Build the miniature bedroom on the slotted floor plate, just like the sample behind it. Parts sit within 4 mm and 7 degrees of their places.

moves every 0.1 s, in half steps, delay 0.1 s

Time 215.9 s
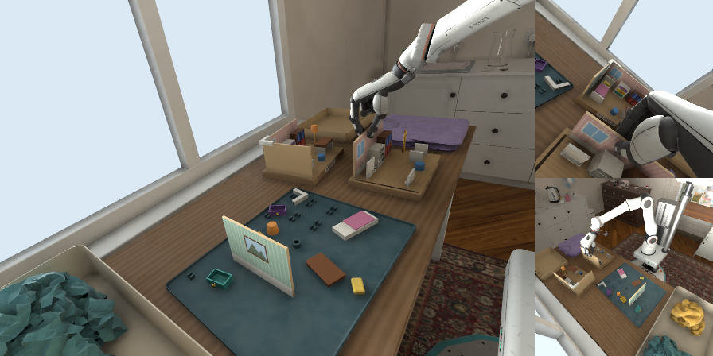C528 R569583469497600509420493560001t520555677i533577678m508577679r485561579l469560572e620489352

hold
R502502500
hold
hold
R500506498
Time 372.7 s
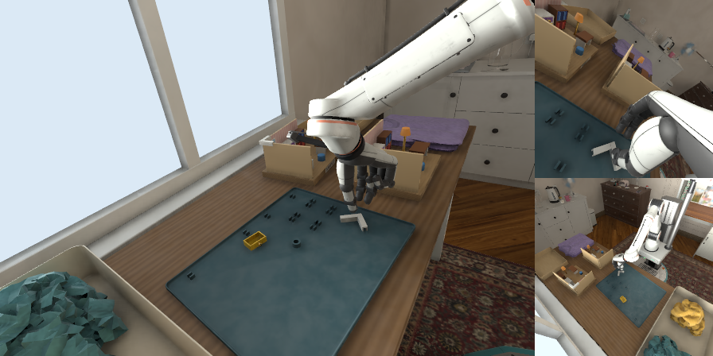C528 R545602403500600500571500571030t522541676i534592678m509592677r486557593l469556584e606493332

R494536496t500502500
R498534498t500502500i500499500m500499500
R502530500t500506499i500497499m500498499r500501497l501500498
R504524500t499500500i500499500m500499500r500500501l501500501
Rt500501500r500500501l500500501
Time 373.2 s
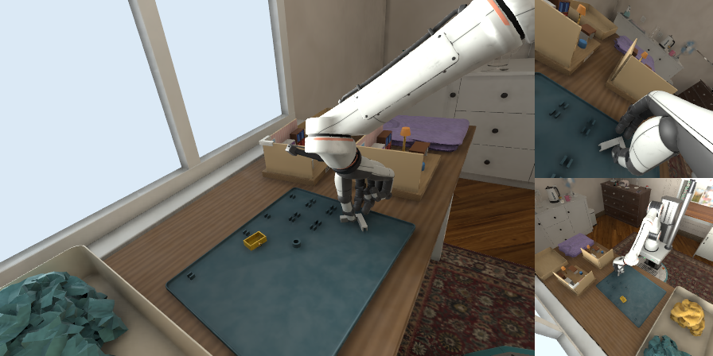C528 R543611402500600500571500570024t522545676i534591678m509591677r486557593l470556584e602495334

Rt500504499i499498500m500498500r500500498l500500498
R500500500t500499500i500501500m500501500r500500501l501500500
Rt500496501i500500501m500500501r500500501l501500501
Rl500500502
Ri500499500
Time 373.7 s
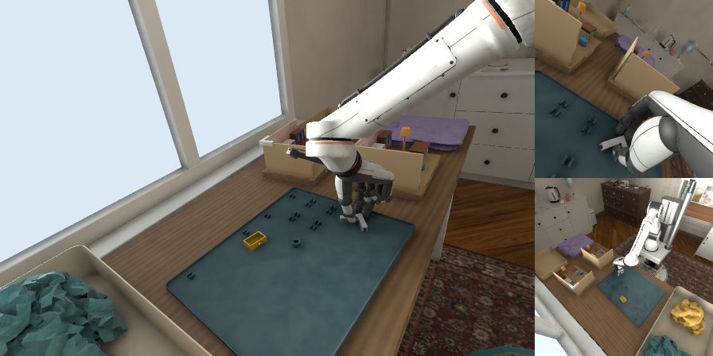C528 R543612402500600500571500570024t521546676i533590678m509590678r486557593l470555584e602496335

Rt500505500i500495500m500495500
R502502500i500494500m500494500
Rt500505500i500494500m500494500
Rt500504500i500493500m500494500
Rt500504500i500493500m500494500
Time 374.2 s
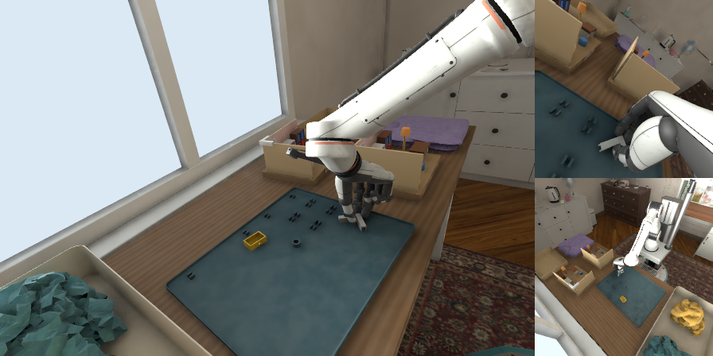C528 R543612403500600500571500570015t522548677i533584679m509584678r486557594l470555585e602496335

Rt500502499i500498499m500498499
Rt500507498i499497498m500498498r500500498l501500498
Rt501512496i499496497m499496497r500500496l501501496
Rt501513496i499495498m499495497r500500496
Ri499494498m500494497r500500496l501501496
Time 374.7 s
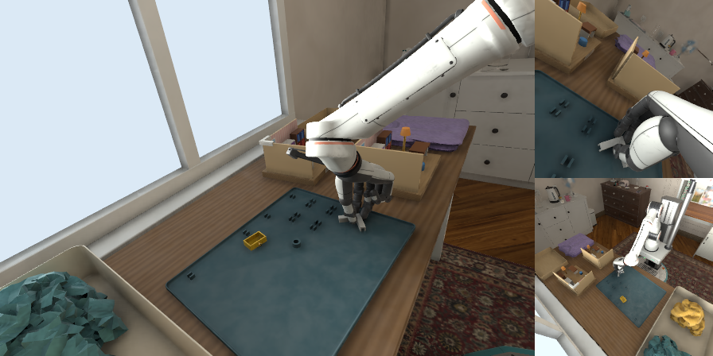C528 R543612403500600500571500570010t521550676i534581678m509582678r486557591l470556583e602496335

R502502500m500495498r500500496l501501497
Rr500501496l501501497
Rr500501496l500501497
hold
Ri498493498r499501496l500501497
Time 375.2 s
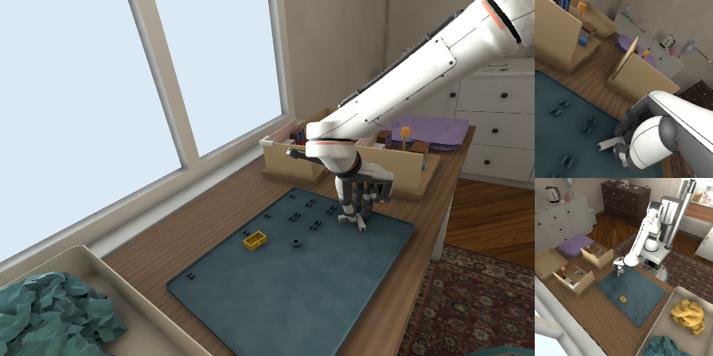C528 R543612403500600500571500570009t522551676i534581678m509581677r486558585l470558577e602496335

hold
Rr499501497l500501497
hold
Rr500502498
hold
R502490500502496500500
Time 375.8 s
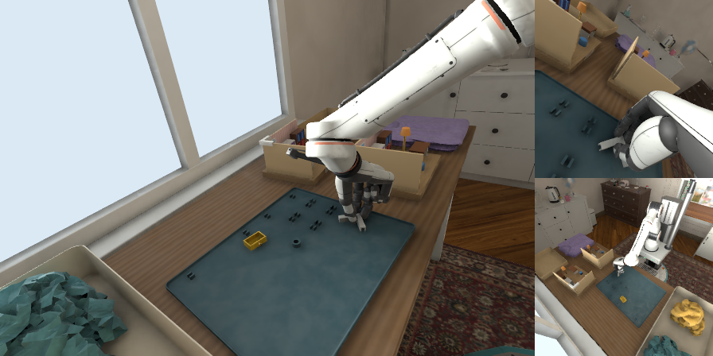C528 R543612403500600500571500570009t522551676i534581678m509581677r486559580l469559573e602496335

R504472502502492500500
R504452508500480500500
R505442516500462500500
R507438520500450500500
R509438520500446500500
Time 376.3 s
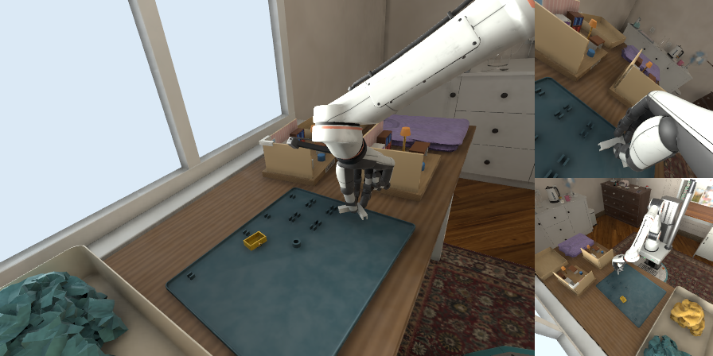C528 R544603404500600500559500581009t521551676i534581678m509581677r486560580l469559572e609492331

R507442518500444500500
R507446518500444500500
R505448518500444502500
R505448518502444502500
R507452516502446502500
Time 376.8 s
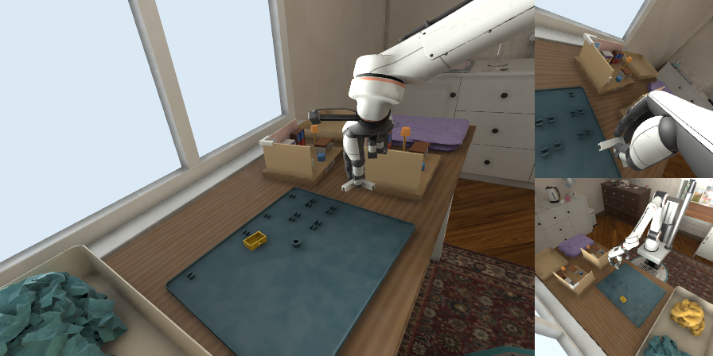C528 R545587410501600500509500600009t521551676i534581678m509581677r486560580l469559572e627486323

R507454518500446502500
R507460518500450502500
R505464520500452502500
R505468520500456502500
R507472524500458502500
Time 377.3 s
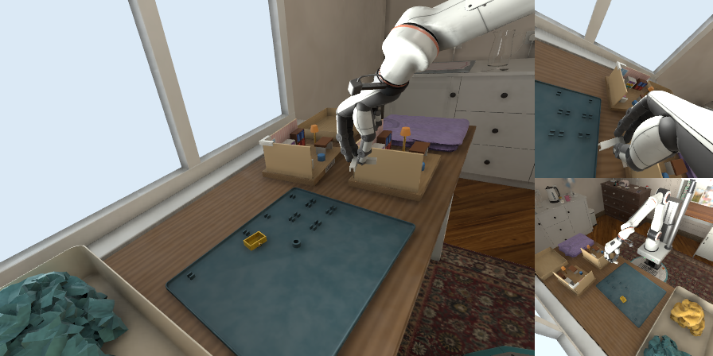C528 R547575415501600500460500591009t521551676i534581678m509581677r486560580l469559572e636485317

R507476526500460502500
R509482528498460502500
R509490532498460502500
R509498536498460502500
R509502536500460502500
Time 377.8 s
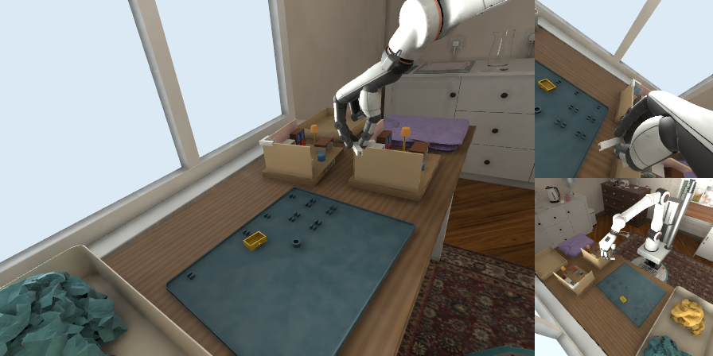C528 R549568422501600501427500569009t521551676i534581678m509581677r486560580l469559572e635485321

R513502542500454502500
R515504546498450502500
R514512550498448502500
R514520554498446502500
R516526557498446502500
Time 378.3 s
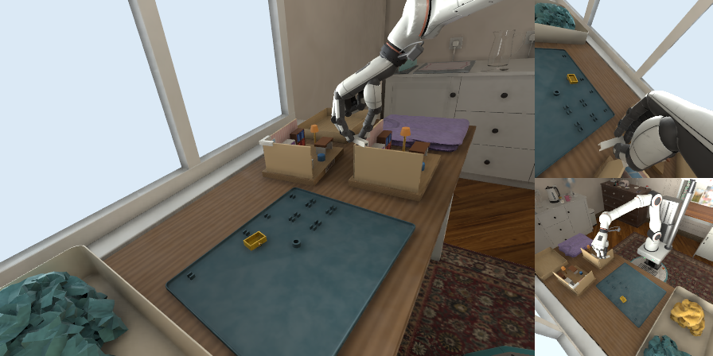C528 R552569434500600501405500531009t521551676i534581678m509581677r486560580l469559572e628488337

R516530555498450500500
R515528544500460500500
R511524534500472500500
R507514520500486500500
hold
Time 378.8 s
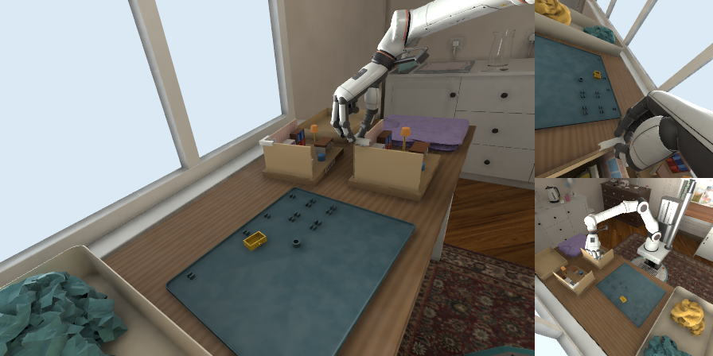C528 R555575448500600500401500490009t521551676i534581678m509581677r486560580l469559572e623499360

R502500498500500500500
hold
hold
R504502496506500504500
R508500494512498510500
R510498494514498512500
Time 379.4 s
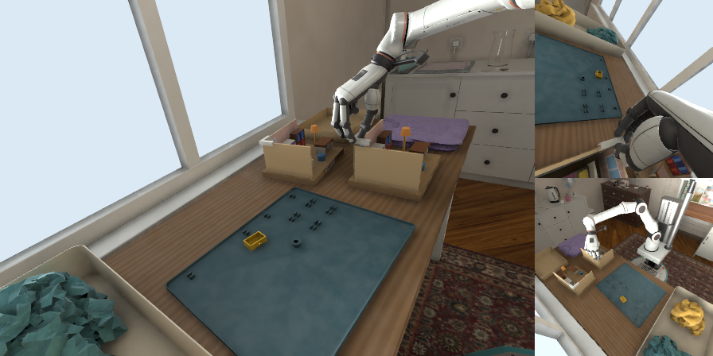C528 R556576449499600502401499488009t521551676i534581678m509581677r486560580l469559572e623500361

R510500494514498512500
R508502496
hold
R500502498500500500500
hold
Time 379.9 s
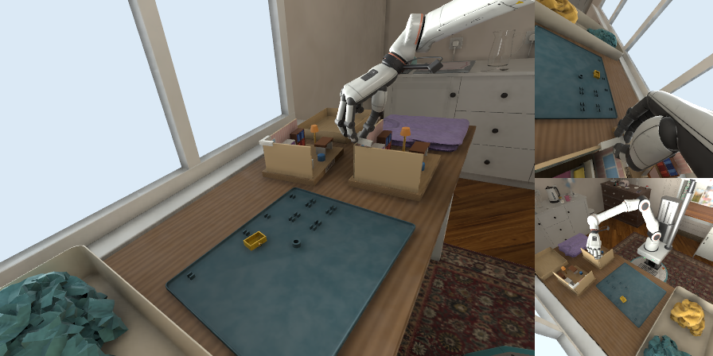C528 R557576448490599510401492486009t521551676i534581678m509581677r486560580l469559572e626496356

hold
R502506498502500500500
R502514498502500502500
R498512494
R496506492
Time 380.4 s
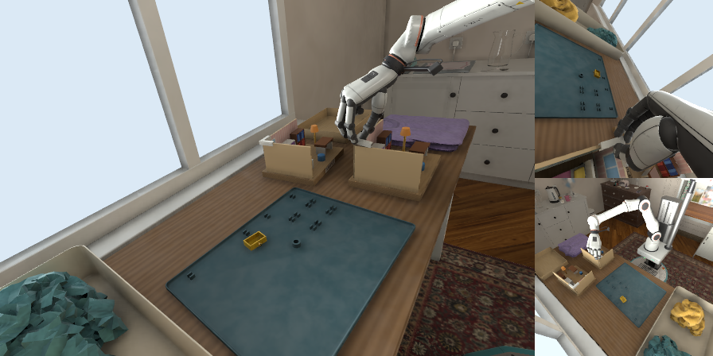C528 R557577448490599511401491486009t521551676i534581678m509581677r486560580l469559572e626496355

R494500490
R494500490
R492502490
R494502490
R496500490
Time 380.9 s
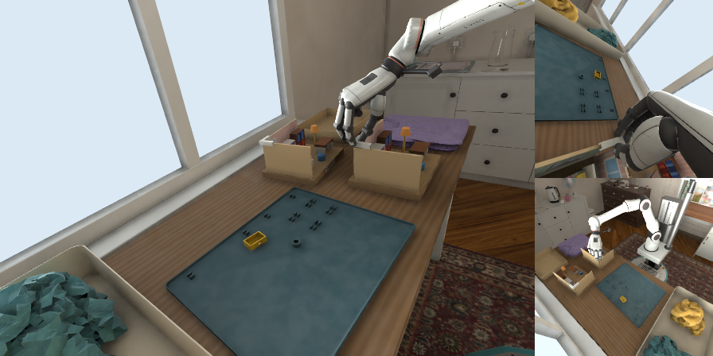C528 R555578446490599511401491486009t521551676i534581678m509581678r486560580l469559572e626495354

R498500492
R502500498502500502500
R508502506500500506500
R512502510496500508500
R512502512490498510500i498492497m500496499r500501499
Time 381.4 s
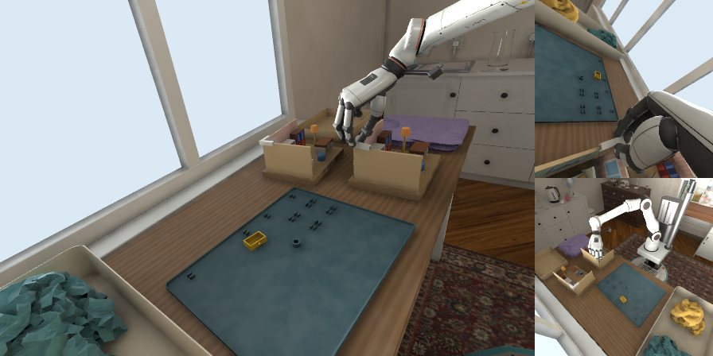C528 R555578446488599511402489485009t521551676i534581678m509581678r486560580l469559572e626495354

R510502508486498512500
R508502506486498512500
R502502504492500508500
R496502504
R492502504
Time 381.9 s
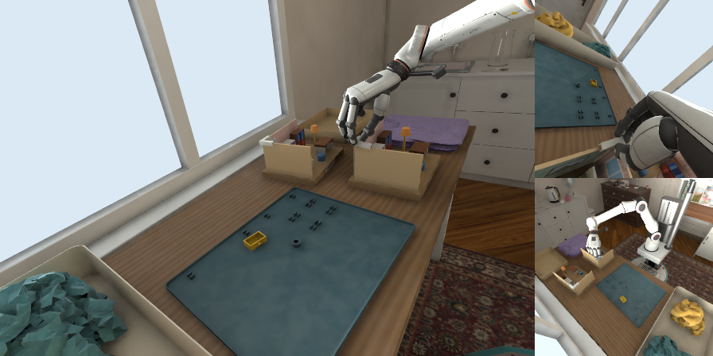C528 R556578448479598501403479486009t521551676i533581678m509581678r486561579l469559572e627499361

R492502506
R494502504
R496502502500500500500
R502502498498500500500
R506502494
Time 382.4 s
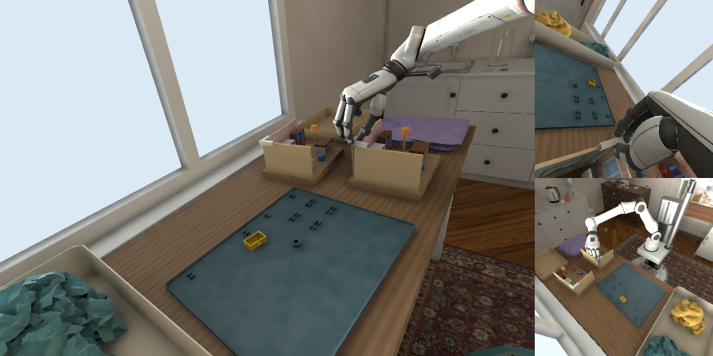C528 R554578449479598501403479486009t521551676i533581678m509581678r486561579l469559572e626500362

R508502490498500498500
R508504490500498494500
R500506494502498486500
R494506496503500478500
R494506498
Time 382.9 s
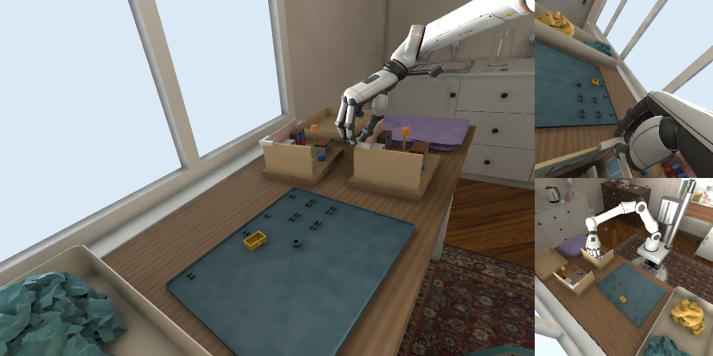C528 R556579448484599500402484485009t521551676i533581678m509581678r486561579l469559572e626499361

R498504498500500494500
hold
hold
R502508498500500504500
R504512498t503520493i498488496m500491496r499500501l500500501
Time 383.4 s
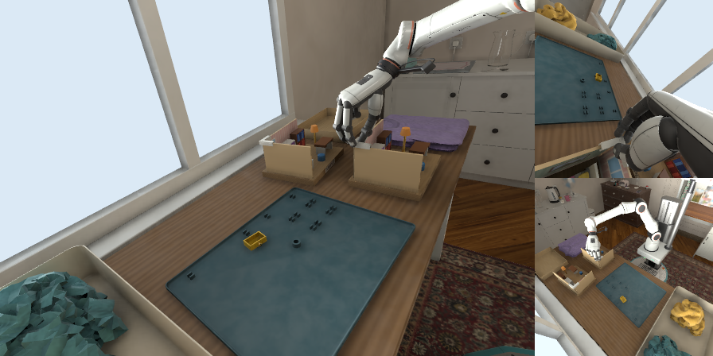C528 R556579448492600500401492486009t521551676i533581678m509581678r486561579l469559572e624500361

R502514498502500496500t505532487i497482493m499485493
R496518498502500488500t505535485i496480492m499484492
R494522498503500484500l501500500
R496526498501500484500r500501499l501500499
R500522498500500490500
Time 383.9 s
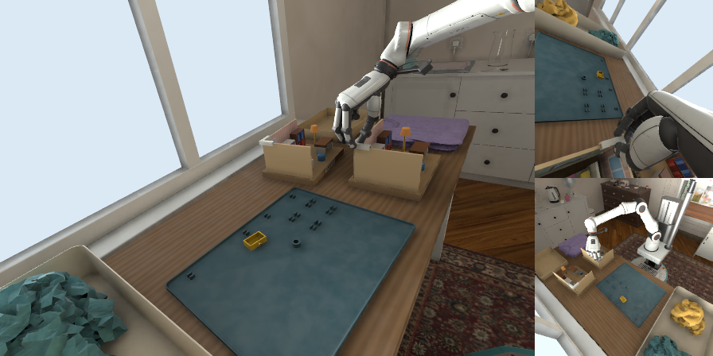C528 R555581448497600502401497486006t522553675i534580678m508580677r485561580l469559573e623500361

R500518498
R502508498
R500504498
R500502498
hold
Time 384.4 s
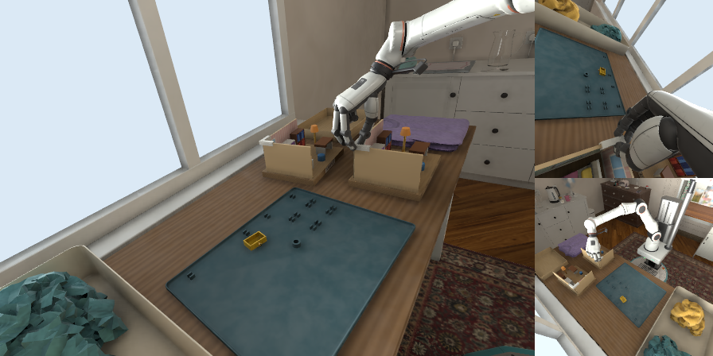C528 R555581448501600502401501486006t522553675i534580678m509580677r486561580l469559572e622500361

hold
Rt502517494i497490496m500492496
Rt499500500i500499500m500499500
Rt500499500i500501500m500501500
Rt500499500i500501500m500501500
Rt500499500i500502500m500502500
Rt500498500i500502500m500503500
Rt500495500i500506500m500506500r500497504l501498504
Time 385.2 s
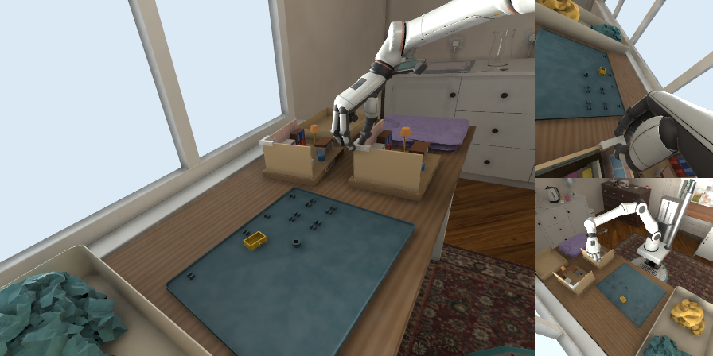C528 R555582448501600502401501486012t521550676i534583678m509583678r486561580l469559572e622500361

Rt500494501r500496505l500498504
Rt500497501r500497509l501497508
Ri499500500r500499507l500499505
Rr500500506l501500504
Rr500500503l501500502
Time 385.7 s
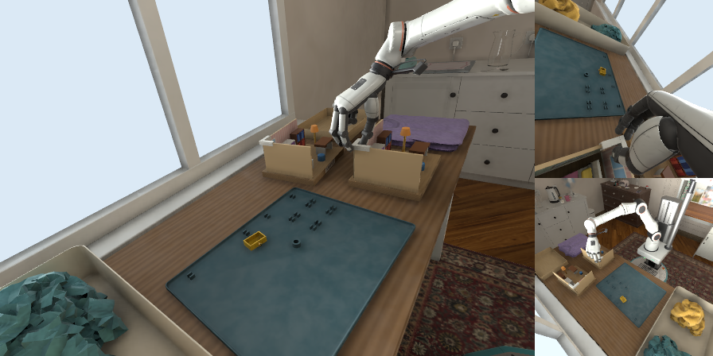C528 R555582448501600502401501486023t521544677i534588678m509589678r486557589l469556580e622500361

R502494498r500500503l501500502
R502482498l500500502
R500474498r500500502l500500502
R500474498
R500482498l501499501
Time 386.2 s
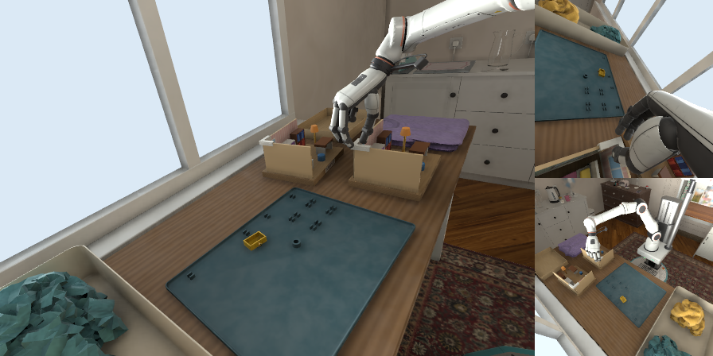C528 R555578448501600502401501486023t521545677i533588678m509589678r486557593l469556584e622500361

hold
R502500498
hold
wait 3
R500500496
hold
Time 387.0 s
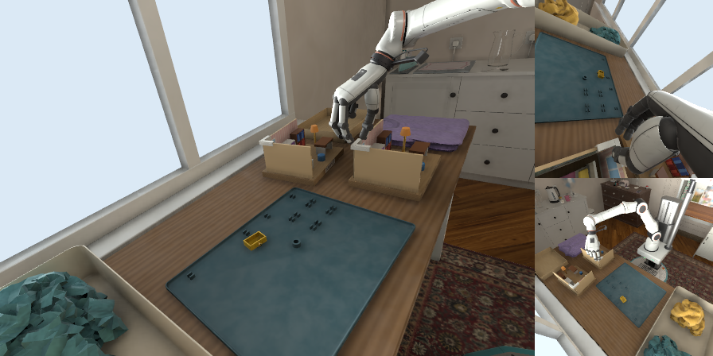C528 R555576448501600502401501486023t521545677i533588678m509589678r486557594l470555584e622500361

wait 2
Rt500498500i500503501m500499500
Rt499486503i499518504m499489491
Rt499465503i495538503m499474466
Rt500453500i491548498m500474442
Rt501457495i492539494m502489447
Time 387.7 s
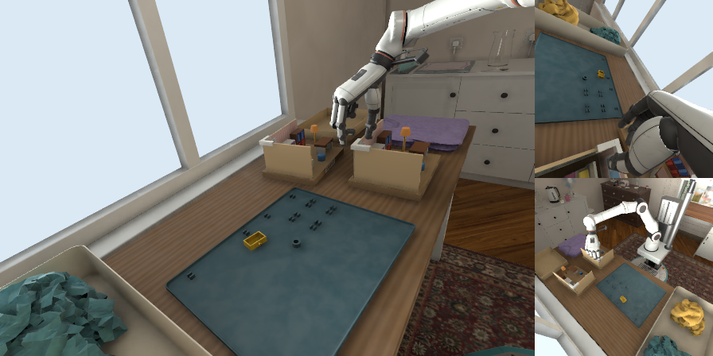C528 R555576448501600502401501486052t520519680i530618682m507566652r486557594l470555584e622500360

Rt501474495i493521495m501499472
Rm500500491
Rm500501494
hold
hold
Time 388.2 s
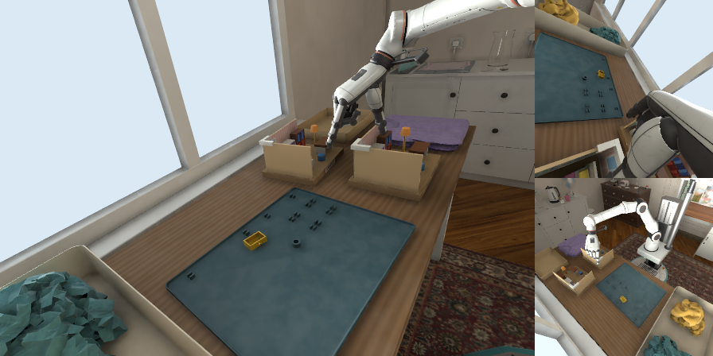C528 R555576448501600502401501486099t521484675i521647677m509561607r486557594l470555584e622500360

R490492490500506500500t500505501i500494501
R475484479498514500500t500511501i500489501
R455492465498528500500t500514501i500489500
R441512454498544500500t500513500i500492499
R436520448496552500500t500513500i500491499
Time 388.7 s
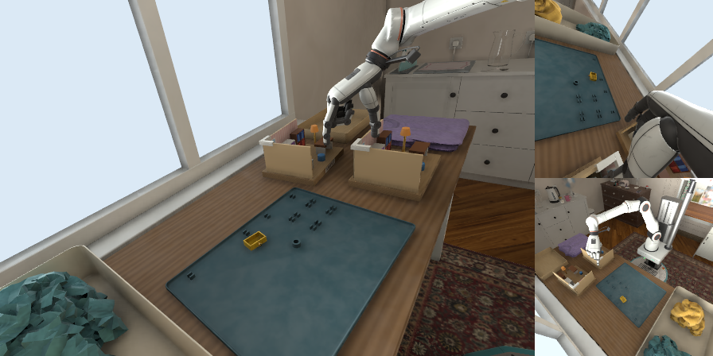C528 R548574443501600500400501502079t521497677i521633678m509562606r486557594l470555584e622497356

R440518450496554502500t500513500i500488500
R445516456498554502500t500513500i500488500
R451516458500550502500t500512500i500487500
R457514463500546504500t500510500i500488500
R463514467500542504500t500501500i500498500
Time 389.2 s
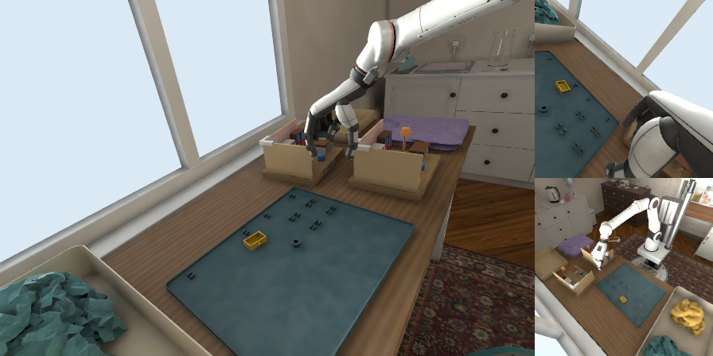C528 R532579430500600495413502550049t521518676i521614678m509562606r486557594l470555584e622491341

R465512471500540502500t501511499i501489499m500500497r500500498l500501498
R467512473500538502500t500502500i500497500m500499500r500500499l501500500
R467512473500538502500t500503500m500500501r500500501l500500501
R467512471498538502500r500500501
R469512471498538502500
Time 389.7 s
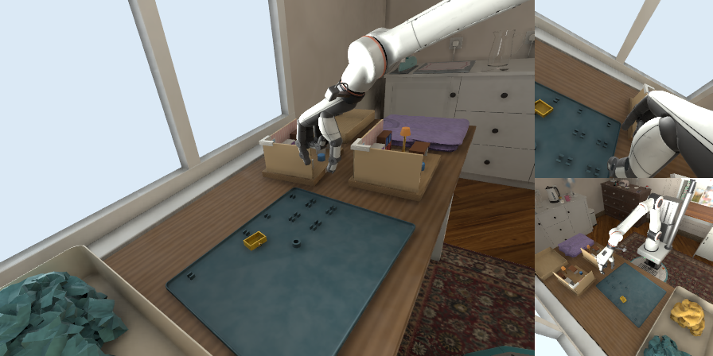C528 R522582422495600494438501578040t522524676i522608678m509562605r486557594l470555584e621489334

R469512473500538502500
R467512473500540504500
R463514469500546504500l501500500
R461514467500550504500
R455514463500552504500
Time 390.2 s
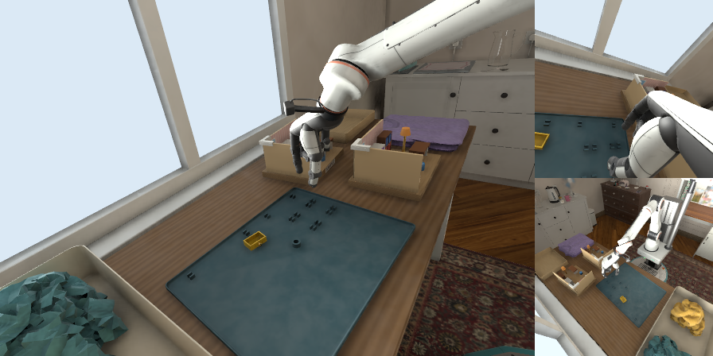C528 R513585415489599496473501596040t522524676i522608678m509562606r486557594l470556585e615490332

R453518460500556502500
R451520460500556502500
R449520456502556504500
R447520454502558504500
R445520454500556504500
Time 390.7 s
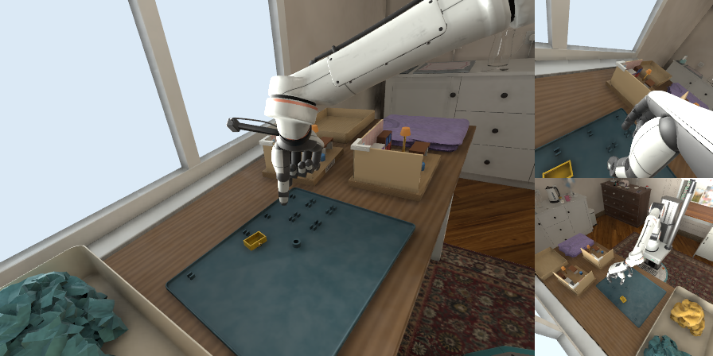C528 R499589404484599505526500597040t522524676i522608678m509562606r486557594l470556585e599496332

R441522454500556502500
R440524450502556502500
R442528450502548502500
R447528456500540502500
R455528465500534502500
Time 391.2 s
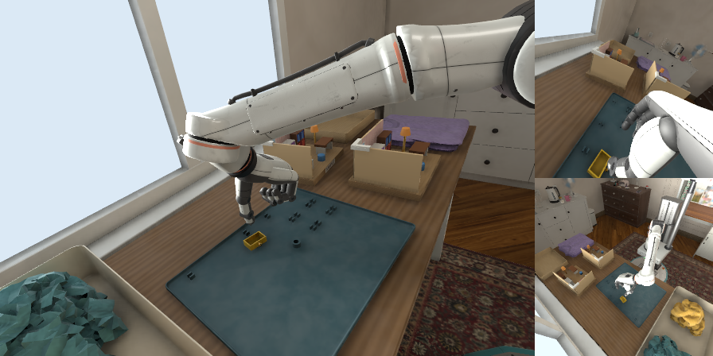C528 R483594392486598515569499572040t522524676i522608678m509562606r486557594l470556585e574516331

R473538477498520502500
R488546488498508502500
R500530496
hold
R502500500
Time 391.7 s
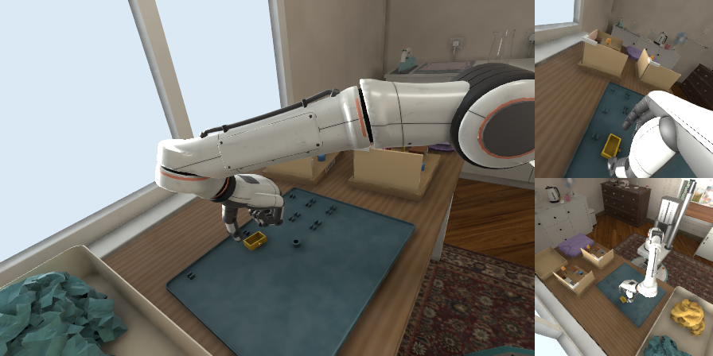C528 R477602387487598517578499562040t522524676i522608678m509562606r486557594l470555585e563530331

R502502500498500500500
R504502500
R504502500
R504514502
R504528502
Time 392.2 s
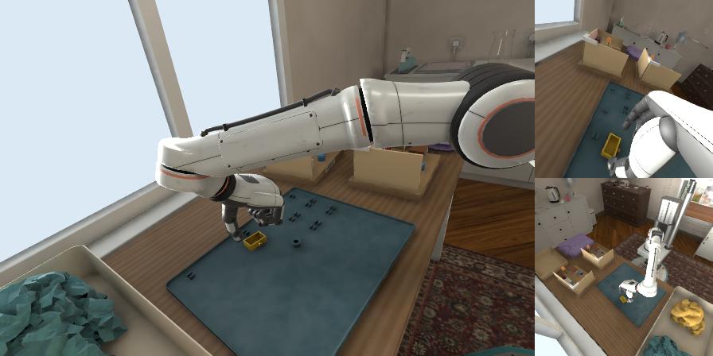C528 R477602387487598516578500562040t522524676i522608678m509562606r486557594l470555585e563531331

R506536500500502500500
R506536500
R504530500
R502520500
R502510500
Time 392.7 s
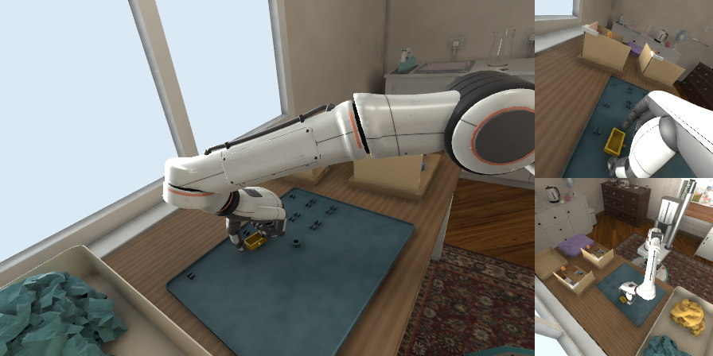C528 R478611388488598517579500561040t522524676i522608678m509562606r486557594l470555585e562533332

hold
hold
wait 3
R504498502
hold
R504500502
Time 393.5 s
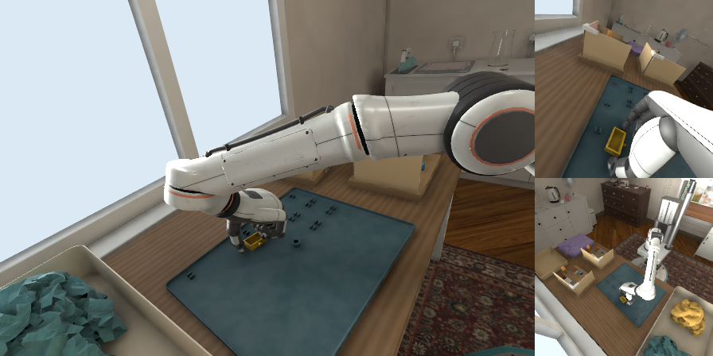C528 R478611388488598517579500561040t522524676i522608678m509562606r486557594l470555585e562533332

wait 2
Rt500503500i500498500
Rt500506500i500495500
hold
Rt500505500i500495500
Rt499504500i499496500
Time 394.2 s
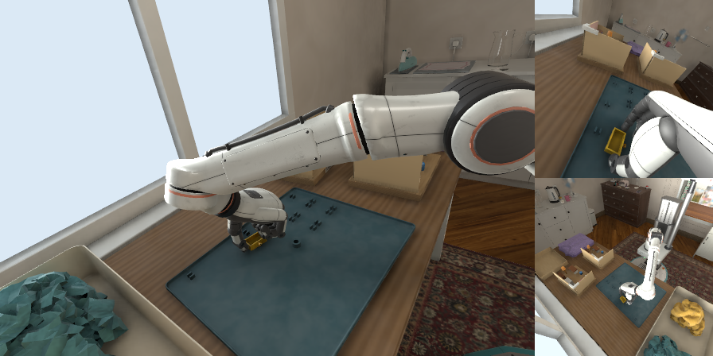C528 R478612388488598517579500561032t522530676i522604678m509562606r486557594l470555585e562533332

Rt499504500i499495500
Rt500504500i500495500
Rt501501500i501497500m500500499r500500499
Rt501505499i501494499m500500497r500501497l500500497
Rt501509498i501490498m500499495r500500496l501500496
Rm500500495r500500496l501501496
Rt500510498i500490498m500500495r500500496l501501496
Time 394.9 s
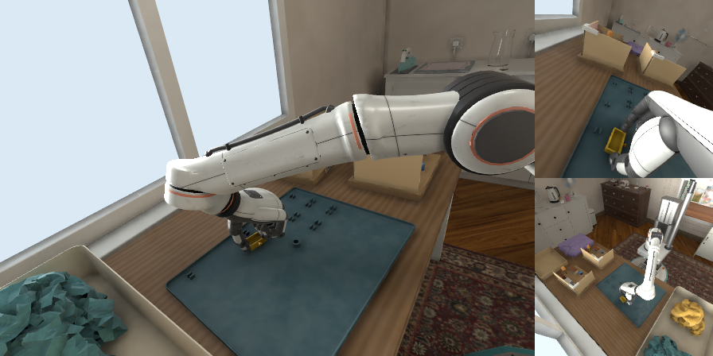C528 R478612388488598517579500561027t522533676i522600678m509562602r486557591l470556582e562533332

Ri501490498m500500496r500500496l501501496
Rm500500496r500501496l500501497
Rm500500496r500501496l500501497
R504496500m500500496r500501496l500501497
R508478502m500500496r499501496l500501497
